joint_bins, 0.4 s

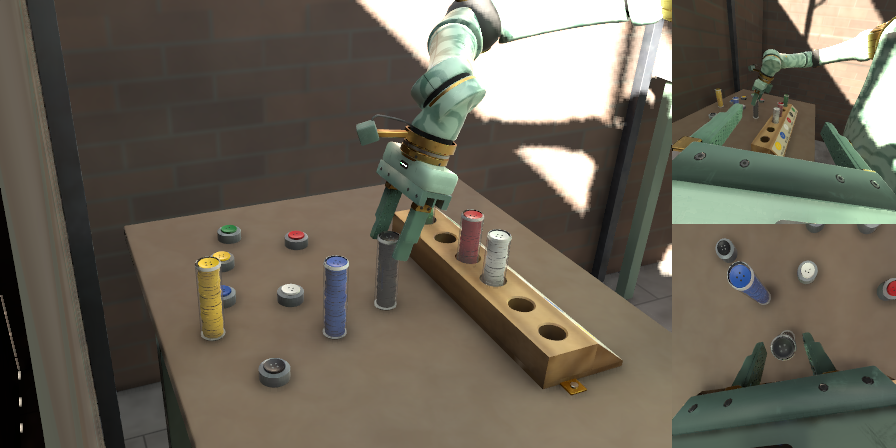R joints 68 53 -76 106 -151 90 31, 517 -270 103, 33 -2 -94, -6 -100 0, 52. L joints 0 50 -5 133 -76 59 -84, 333 126 269, 14 -99 -7, -99 -13 -10, 110. Torso joints 360. Base. Camera 988 420 562, -43 -77 -46, -88 48 2

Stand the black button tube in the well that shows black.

121 122 128 116 127 118 128 120 128 128 128 128 128 128 128 255 128 128 128 128
